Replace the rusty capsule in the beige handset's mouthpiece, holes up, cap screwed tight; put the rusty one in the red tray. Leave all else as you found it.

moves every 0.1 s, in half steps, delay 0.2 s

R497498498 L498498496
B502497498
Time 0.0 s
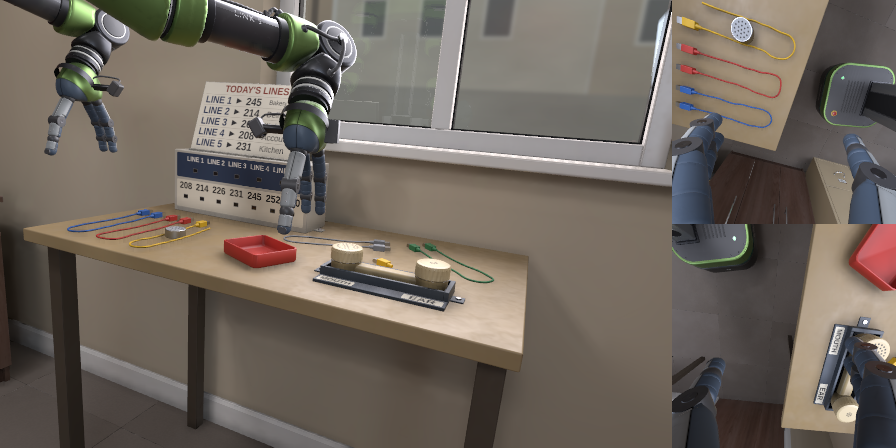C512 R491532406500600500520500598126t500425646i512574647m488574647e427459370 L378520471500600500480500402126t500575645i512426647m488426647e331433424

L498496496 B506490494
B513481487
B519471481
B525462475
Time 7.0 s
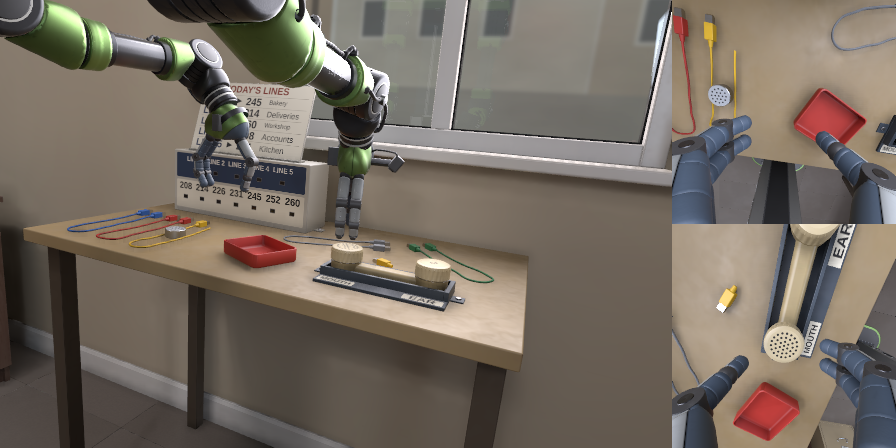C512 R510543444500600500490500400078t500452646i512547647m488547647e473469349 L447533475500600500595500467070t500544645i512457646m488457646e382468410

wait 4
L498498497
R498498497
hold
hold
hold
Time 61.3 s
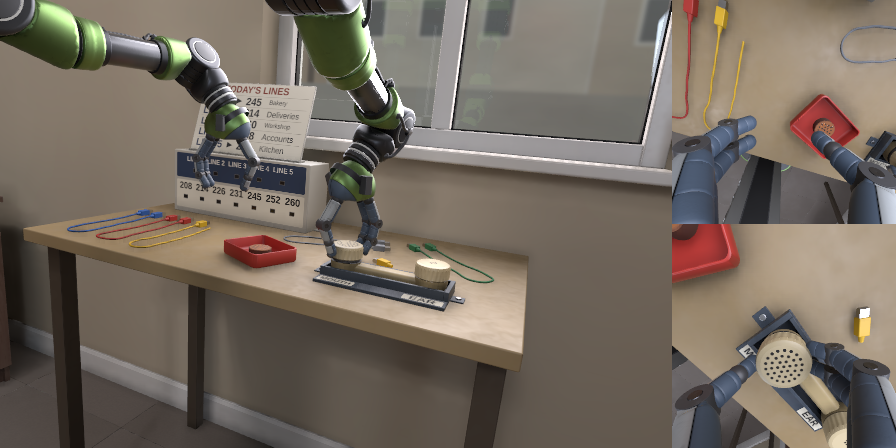C512 R510554444501600499587500550049t500466645i512531646m488531646e491458385 L448533475500600500599500484059t500539645i512462647m488462647e381469407

R498502497503640501500
R498500497503640501500
R498502497503638501500
R498502497503638501500
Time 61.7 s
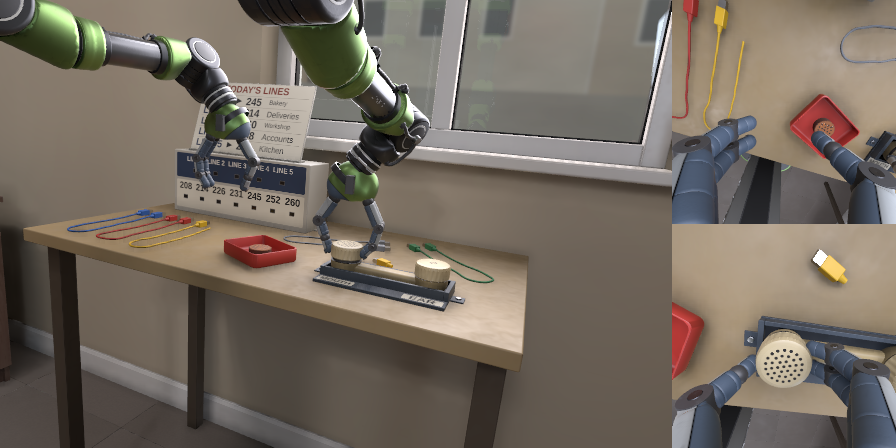C512 R510554444500600499593500463049t500466645i512531646m488531646e486465369 L448533475500600500599500484059t500539645i512462647m488462647e381469407

R498502497502638499500
R498502497502636499500
R498502497502624499500
R497502499503608498500
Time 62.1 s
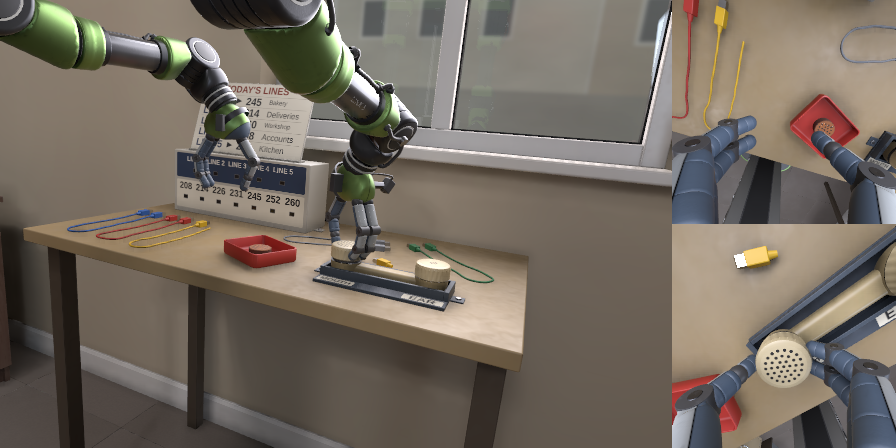C512 R510554443499600499548499412049t500466645i512531646m488531646e480468359 L447533475500600500599500484059t500539645i512462647m488462647e381469407

R497500499504582500500
R497500499503556498500
R498500501502532499500
hold
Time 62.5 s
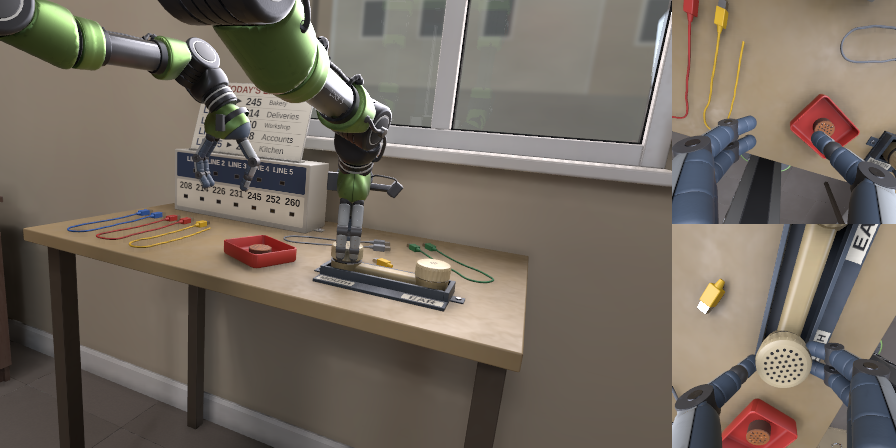C512 R510554443499600500491500400049t500466645i512531646m488531646e475469352 L448533475500600500599500484059t500539645i512462647m488462647e381469407

hold
hold
hold
Rt500520496i500484496m500484496
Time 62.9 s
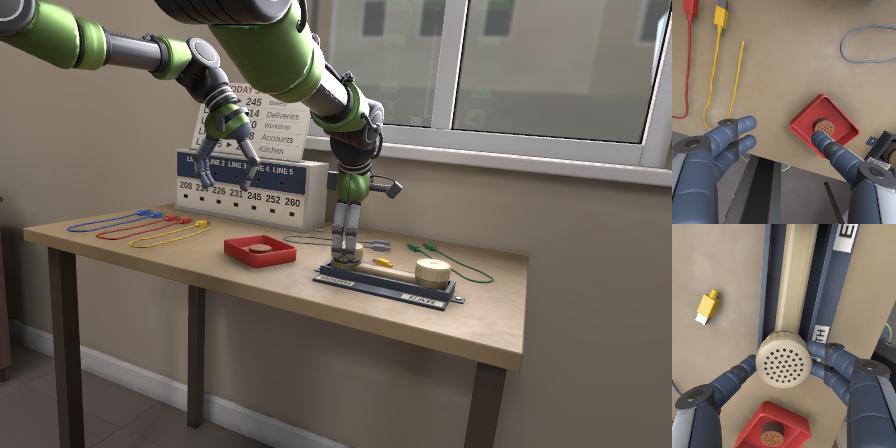C512 R510554443500600501481500402049t500466645i512531646m488531646e474469351 L448533475500600500599500484059t500539645i512462647m488462647e381469407

R497500499500498500500t500507499i500495499m500495499
R497500499500496500500t500499500i500501500m500501500
R499500498500490500500t500498500i500502500m500502500
R499502498500472500500t500497500i500503500m500503500
R499500498500448500500t500496500i500504500m500504500
R499500498500418500500t500494500i500506500m500507500
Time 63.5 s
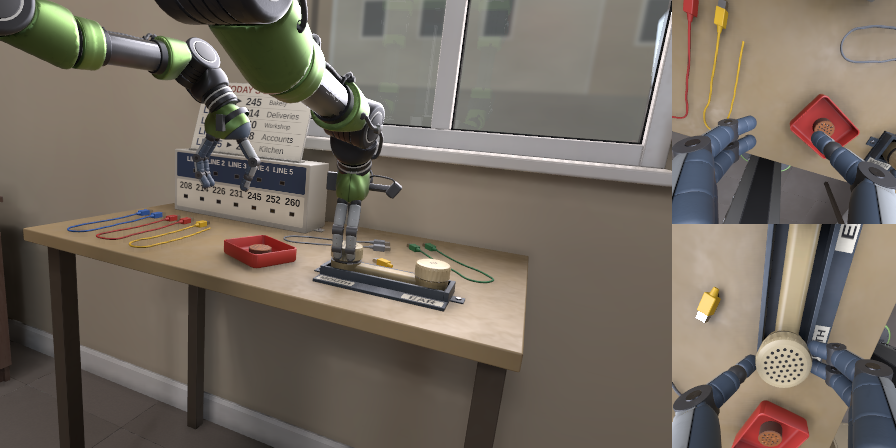C512 R510554443500600500487500401054t500463645i512534646m488534646e474469351 L448533475500600500599500484059t500539645i512462647m488462647e381469407

R500498500500392500500t500494500i500505501
R501498502501376502500t500498500i500504501
R499496503503366501500
R501496502503364501500
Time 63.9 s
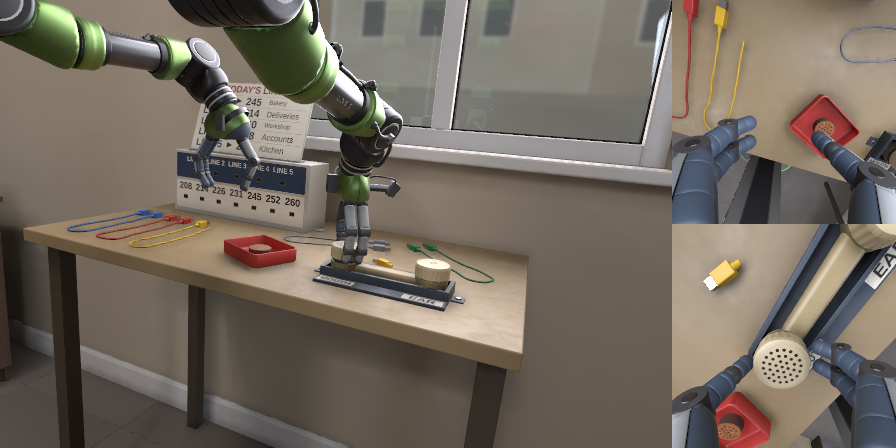C512 R510554443500600499540499409066t500457645i512540646m488540646e478468357 L448533475500600500599500484059t500539645i512462647m488462647e381469407

R498496501501364502500m500500501
R500498500499364503500
R498498501499364503500
R499498498498364501500
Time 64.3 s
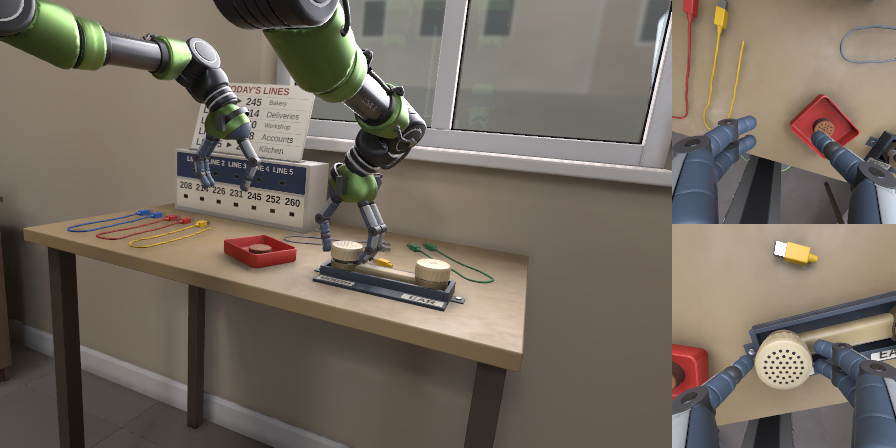C512 R510554443500600500589500455066t500458645i512540647m488541646e483466365 L448533475500600500599500484059t500539645i512462647m488462647e381469407

R499496498498364501500
R497496499498364501500
R497496499498364501500
R496498498498364501500
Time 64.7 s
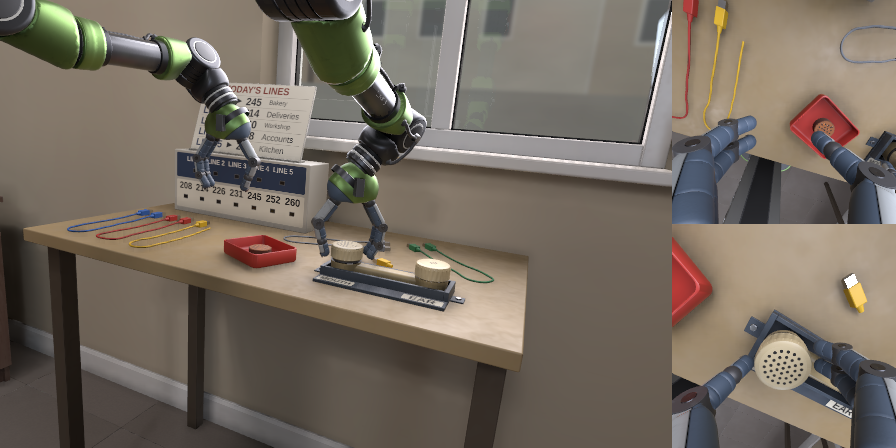C512 R510554443500600500595500532066t500458645i512540647m488540647e490461379 L448533475500600500599500484059t500539645i512462647m488462647e381469407

R496498498500364500500
R496498498500364500500
R497496499500364500500
R498496497499364498500
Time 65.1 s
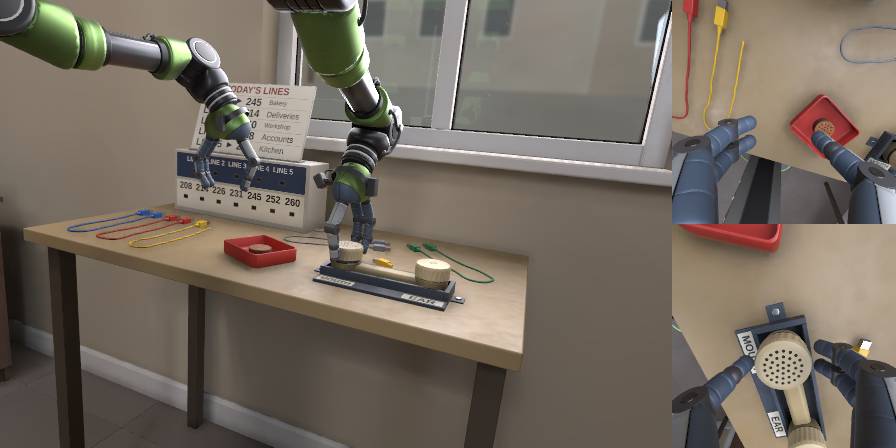C512 R510554444500600500544500590066t500458645i512540647m488540647e490456389 L448533475500600500599500484059t500539645i512462647m488462647e381469407

R498498497499364498500
R498498497499364498500
R499498498499366498500
R500498496499376498500
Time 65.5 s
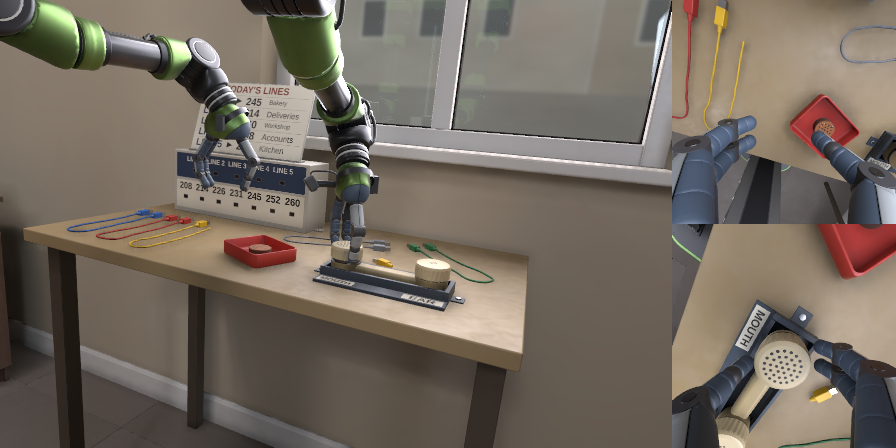C512 R510554444500600501458499591066t500458645i512540647m488540647e482460384 L447533475500600500599500484059t500539645i512462647m488462647e381469407

R500498496499392498500
R500498496499418498500
R501498497501442497500
R501498497502466499500
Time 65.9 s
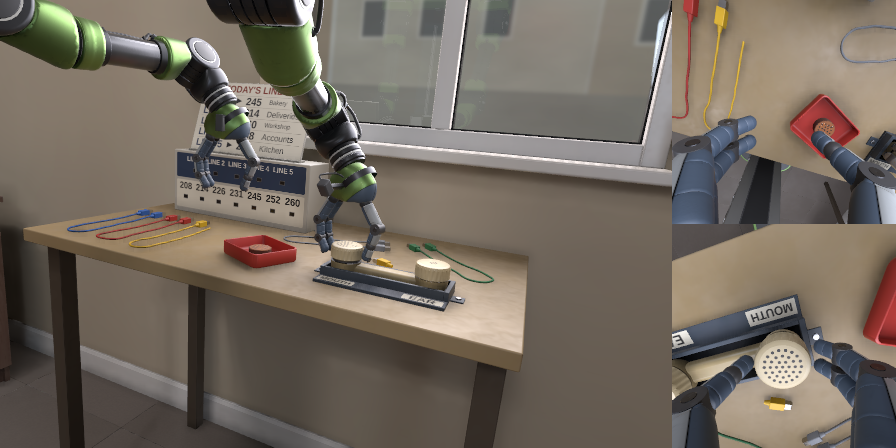C512 R510554444500600500414500551066t500458645i512540647m488540647e478464376 L447533475500600500599500484059t500539645i512462647m488462647e381469407

R499500498
hold
R499500498500500500500
hold
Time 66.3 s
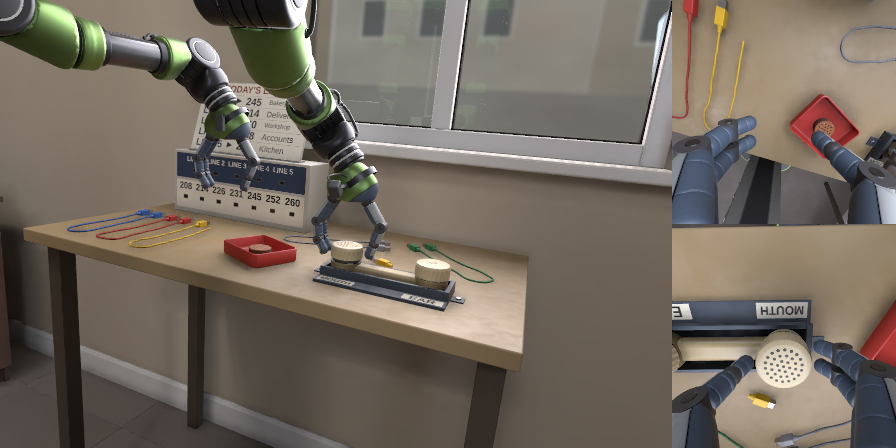C512 R510554443501600500406500533066t500458645i512540647m488540647e477465371 L448533475500600500599500484059t500539645i512462647m488462647e381469407

hold
R499498498t500505500i500495500m500495500
R499496498500502500500
R499496498500508500500t500505500i500495500m500495500
R499496498500516500500t500505500i500495500m500495500
R499496498500536500500t500505500i500495500m500495500
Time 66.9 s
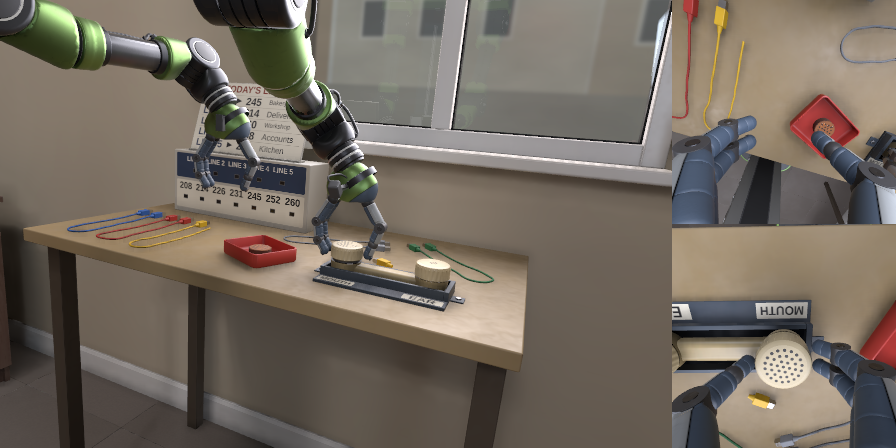C512 R510554443501600500406501533060t500461645i512538647m488538647e477465371 L448533475500600500599500484059t500539645i512462647m488462647e381469407

R499496498500558500500t500499500i500495500m500495500
R499496498500588500500t500501500i500499500m500499500
R501498497500612500500t500511498i500493499m500492499
R502498499500628500500t500522494i500486496m500485496
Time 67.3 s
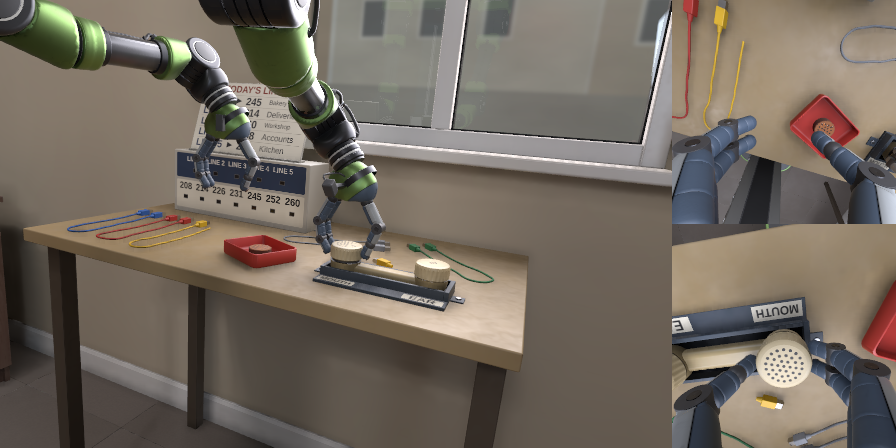C512 R510554443501600500413500549054t500463646i512534647m488534647e478464374 L448533475500600500599500484059t500539645i512462647m488462647e381469407

R501498497498634501500t500528491i500480494m500479494
R501498497498634501500t500526492i500481495m500479494
R501496497498634501500t500526492i500479495m500477494
R501496497498634501500
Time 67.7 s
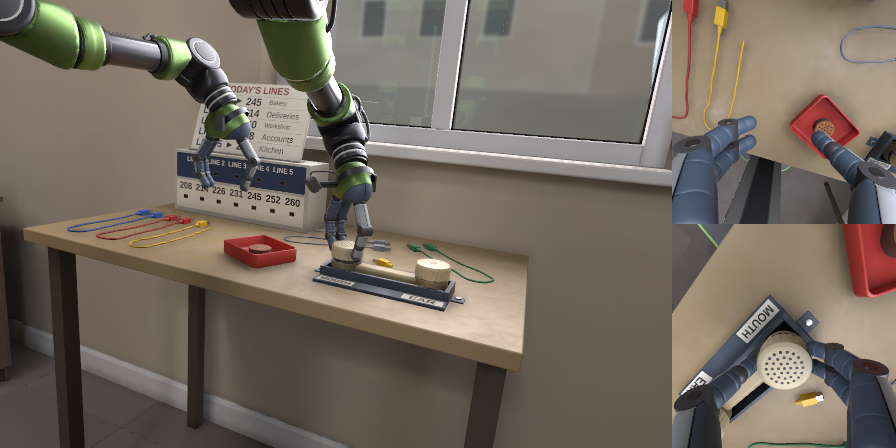C512 R510554443501600501464500593049t500466645i512531646m488533647e482459385 L448533475500600500599500484059t500539645i512462647m488462647e381469407

R501496497500634500500
R501498497500636500500
R500498496500636500500
R500498496500636500500
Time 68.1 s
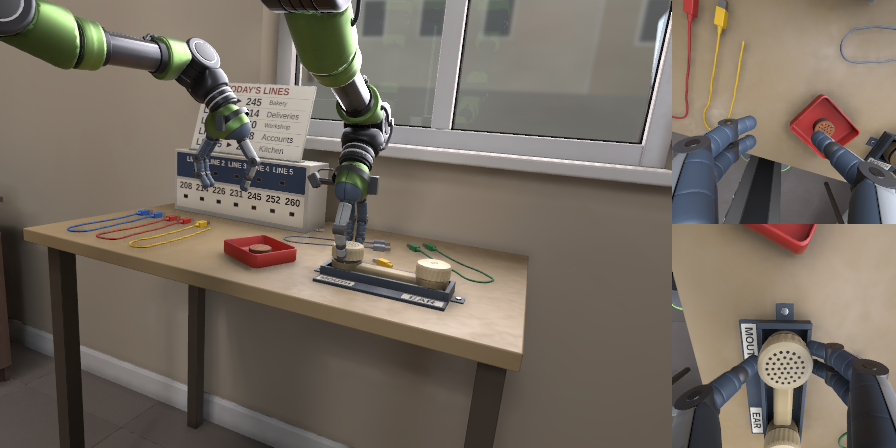C512 R510554444500600500539500592049t500467644i512532646m488533647e489456389 L448533475500600500599500484059t500539645i512462647m488462647e381469407

R500498496501634502500
R501498497501634502500
R500500496501636502500
R500500496500636500500
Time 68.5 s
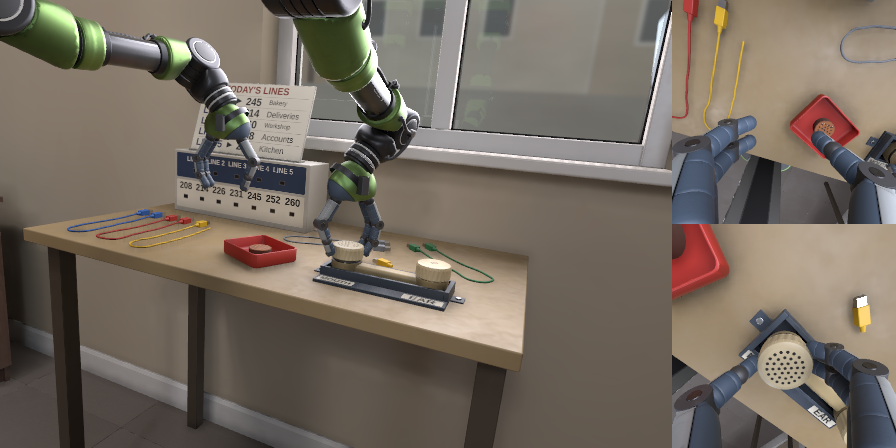C512 R510554444501600499593500537049t500467644i512532646m488533647e490460381 L448533475500600500599500484059t500539645i512462647m488462647e381469407

R500500496500636500500
R497500495502636499500
R497500495502636499500
R497500495502636499500
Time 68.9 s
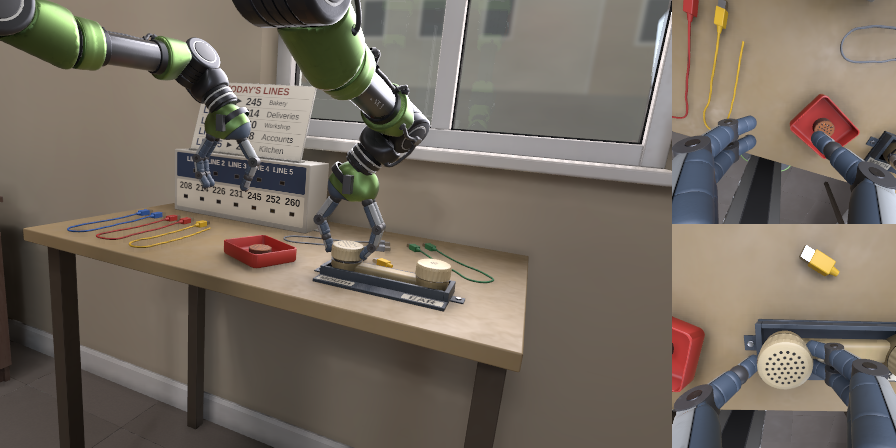C512 R511554444500600499588500452049t500467644i512532646m488533647e484466365 L448533475500600500599500484059t500539645i512462647m488462647e381469407

R497500495502634499500
R497498495503622498500
R495498496503604498500
R496498498503578498500
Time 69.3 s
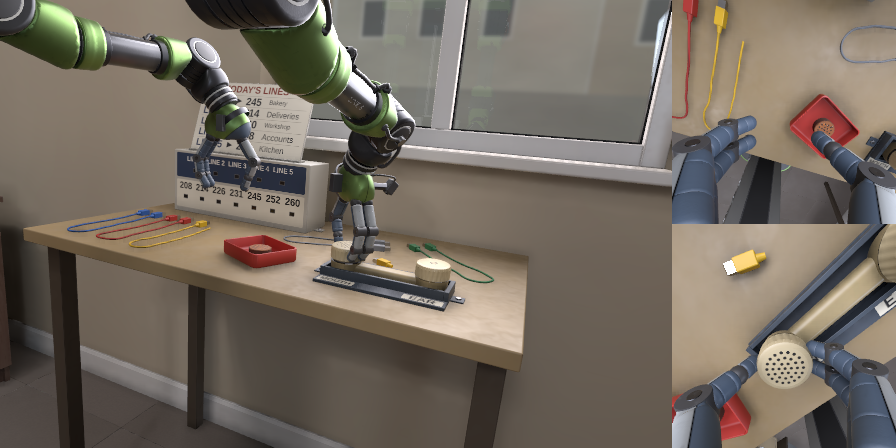C512 R511554443499600499538499407049t500467644i512531646m488533647e478468357 L448533475500600500599500484059t500539645i512462647m488462647e381469407

R496498498501554497500
R497498499501530497500
R497498499501514497500
hold
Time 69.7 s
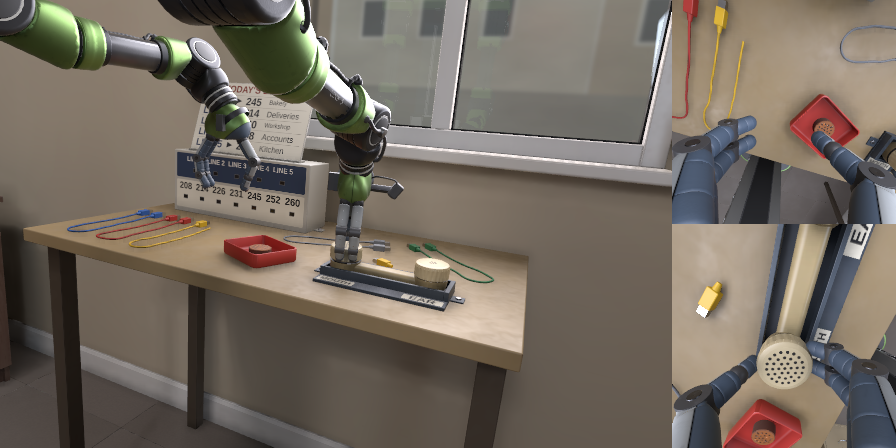C512 R510554443498600501487500401049t500466644i512531646m488533647e475469352 L448533475500600500599500484059t500539645i512462647m488462647e381469407

hold
hold
R497498499500500500500
hold
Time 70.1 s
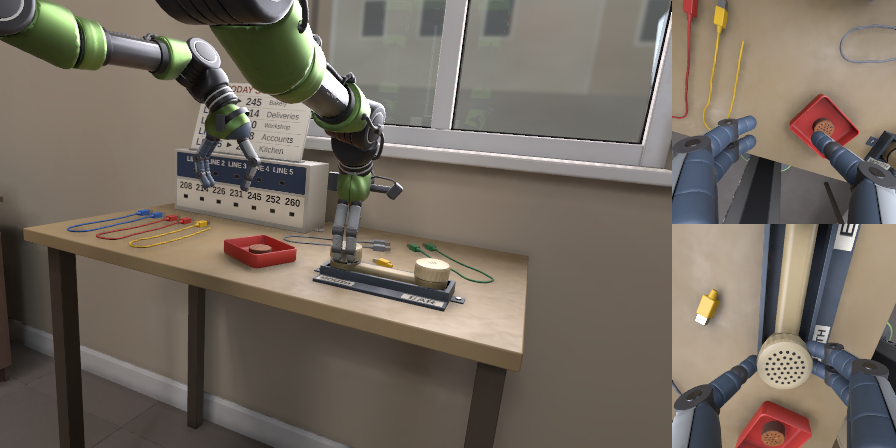C512 R510554443499600501481501402049t500466644i512531646m488533647e474469351 L448533475500600500599500484059t500539645i512462647m488462647e381469407

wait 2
R497498499501498497500t500522495i500482496m500480495
R496498498500496496500t500509499i500492499m500492499
R496498498500494496500t500499500i500501500m500501500
R496498498501488497500t500498500i500502500m500502500
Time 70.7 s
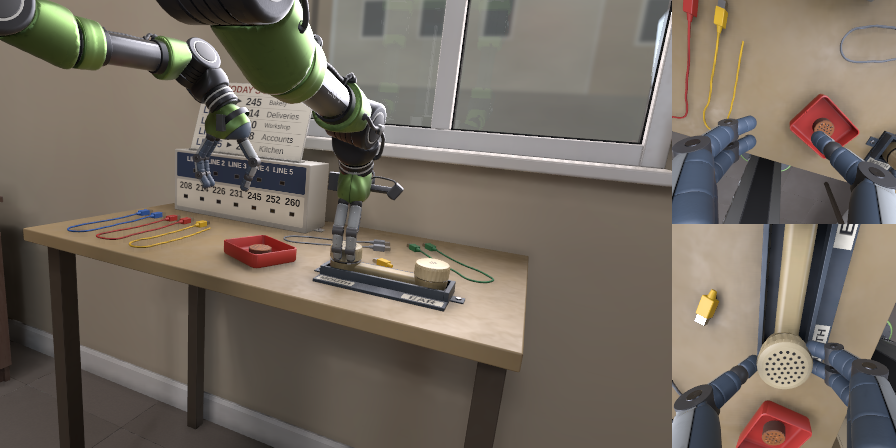C512 R510554443498600501480500402049t500466644i512531646m488533647e474469351 L448533475500600500599500484059t500539645i512462647m488462647e381469407

R497498499499470498500t500498500i500503500m500503500
R499498498499446498500t500497500i500504500m500504500
R501498497499418498500t500494500i500507500m500506500
R502498499502394499500t500494500
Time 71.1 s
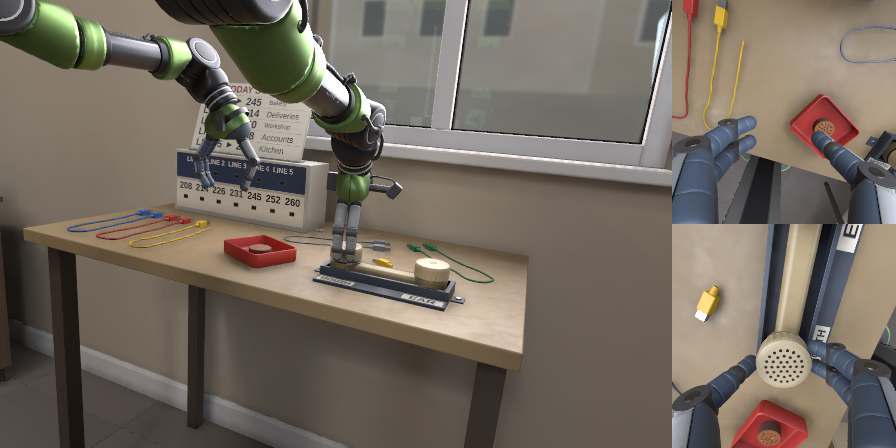C512 R510554443499600501487500401054t500463645i512534647m488535647e474469351 L448533475500600500599500484059t500539645i512462647m488462647e381469407

R500498500503376501500i500504500
R499498503503366501500t500499501
R499498503501362502500
R501498502501360502500
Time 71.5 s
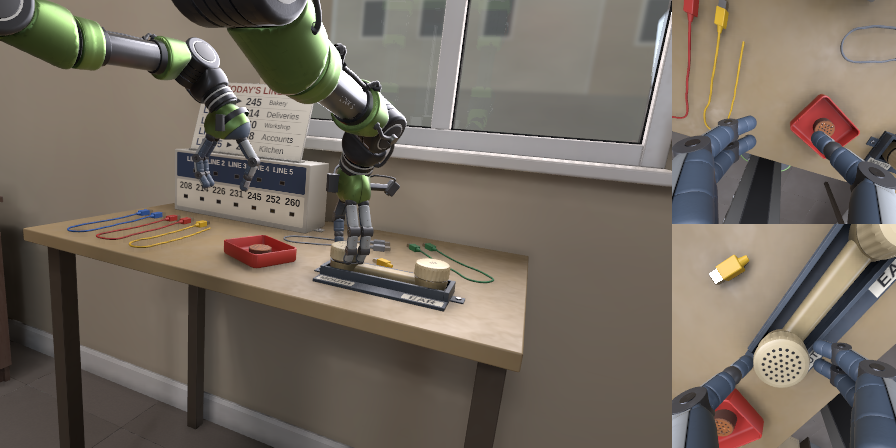C512 R510554443500600499540499408066t500457645i512540647m488540647e478468356 L447533475500600500599500484059t500539645i512462647m488462647e381469407

R500496500501360502500t500501500
R499496498500360500500
R497496499498360501500
R497498499498360501500
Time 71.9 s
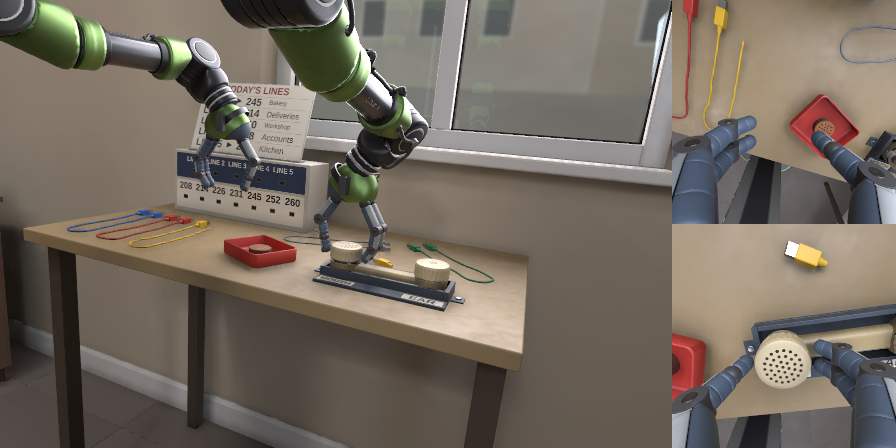C512 R510554443500600500597500475066t500458646i512540647m488540647e487464372 L448533475500600500599500484059t500539645i512462647m488462647e381469407

R497496499498360501500
R498496497498360501500
R498496497497360499500
R498498497497360499500
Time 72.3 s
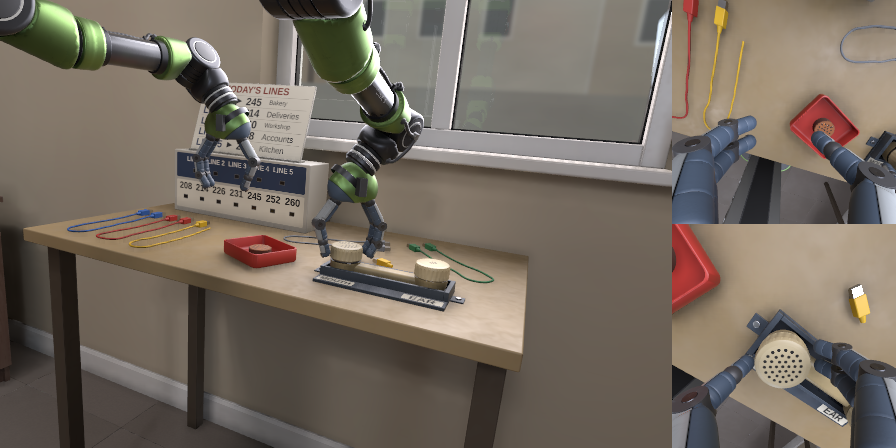C512 R510554443500600500590500544065t500458646i512540647m488541647e491459382 L448533475500600500599500484059t500539645i512462647m488462647e381469407

R497498499499362498500
R497498499500362500500
R496498498500360500500
R498498497499360498500
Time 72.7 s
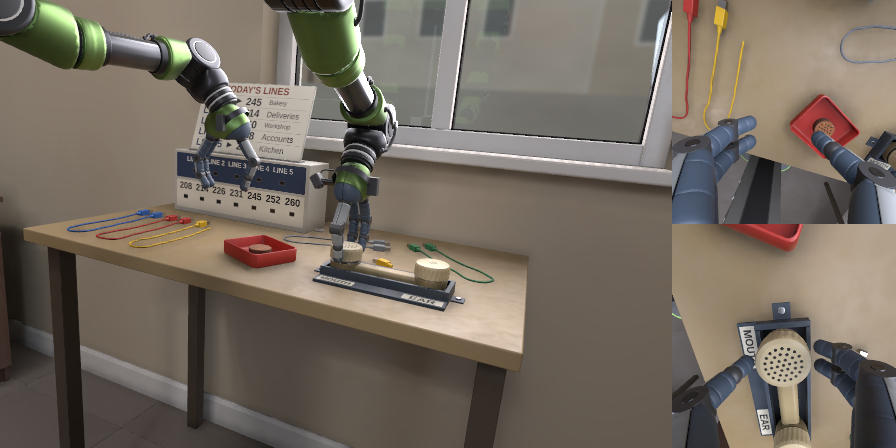C512 R510554443500600500530500595065t500458646i512540647m488541647e488456389 L448533475500600500599500484059t500539645i512462647m488462647e381469407

R498498497499360498500
R500498496499362498500
R500498496499372498500
R500498496499388498500
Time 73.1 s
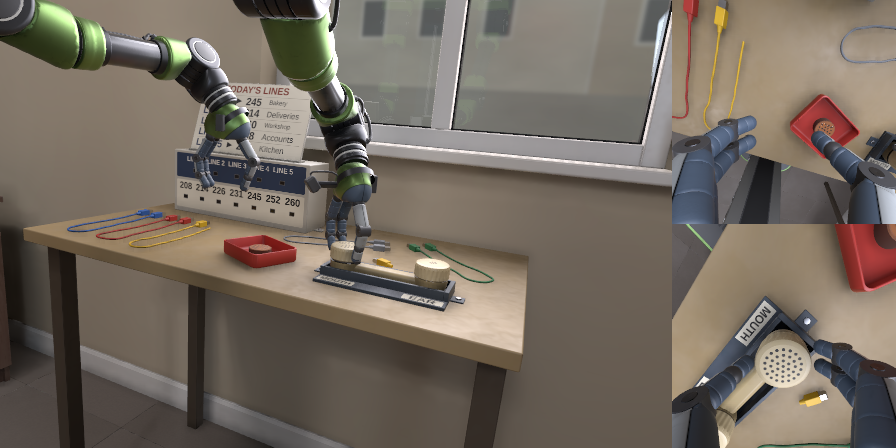C512 R510554444500600500452500588065t500458646i512540647m488541647e481460383 L447533475500600500599500484059t500539645i512462647m488462647e381469407

R501498497499412498500
R501498497502438499500
R499498498502464499500
hold
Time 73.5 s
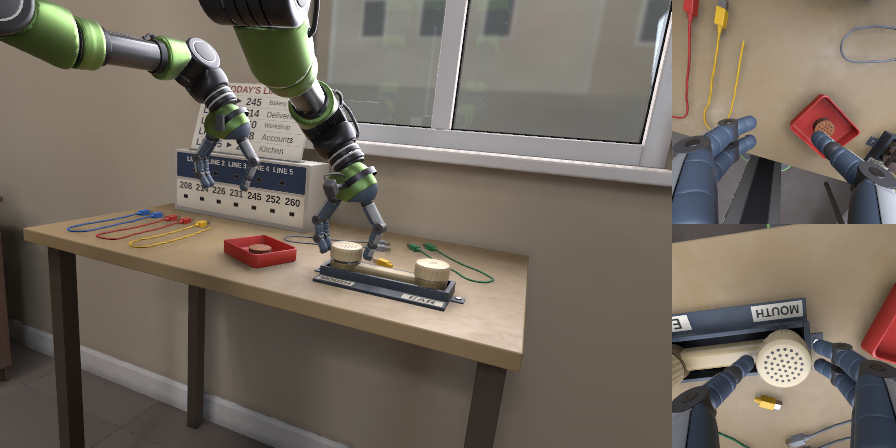C512 R510554443500600500407500538065t500458646i512540647m488541647e477465372 L447533475500600500599500484059t500539645i512462647m488462647e381469407

hold
hold
Rt500502500i500497500m500498500
R499498498500502500500t500505500i500495500m500495500
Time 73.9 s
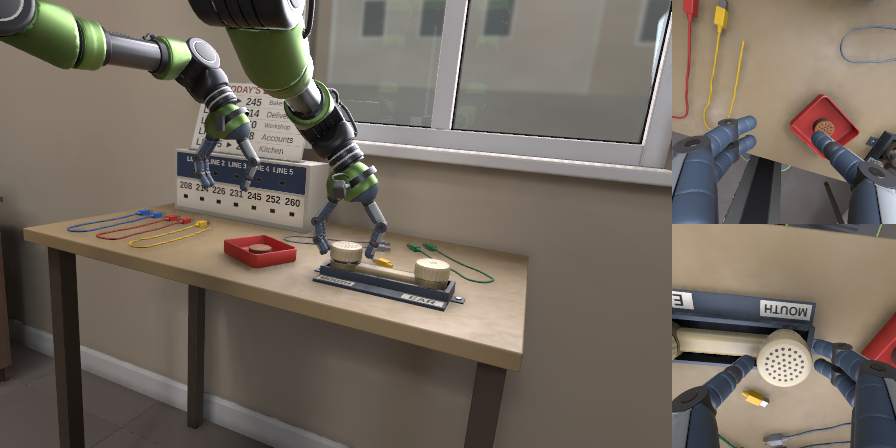C512 R510554443501600500403501523065t500458646i512540647m488541647e476466369 L448533475500600500599500484059t500539645i512462647m488462647e381469407

R499498498500508500500
R499498498500516500500t500505500i500495500m500495500
R499498498500536500500t500505500i500495500m500495500
R499498498500558500500t500505500i500495500m500495500
R499498498500590500500t500500499i500499500m500495500
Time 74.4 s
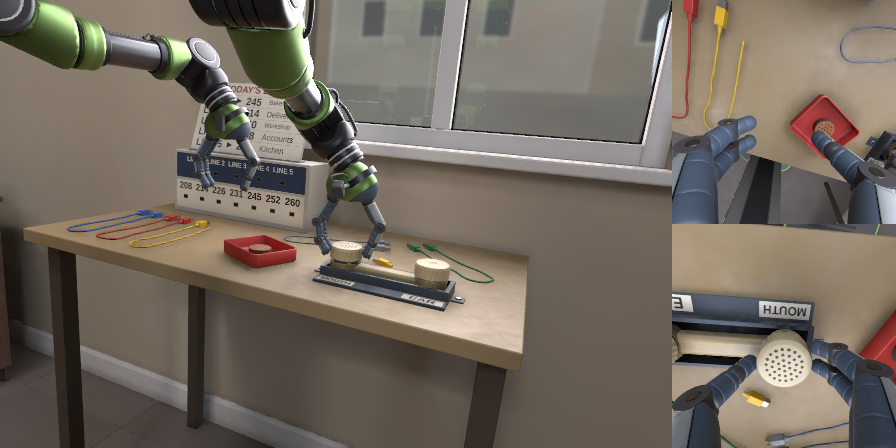C512 R510554443501600500404501526056t500463646i512536647m488536647e476466369 L448533475500600500599500484059t500539645i512462647m488462647e381469407

R499498498500614500500t500501500i500499500m500499500
R499498498500630500500t500512497i500492498m500492498
R501498497498636501500t500522495i500484497m500486497
R501498497498638501500t500529492i500479495m500480495
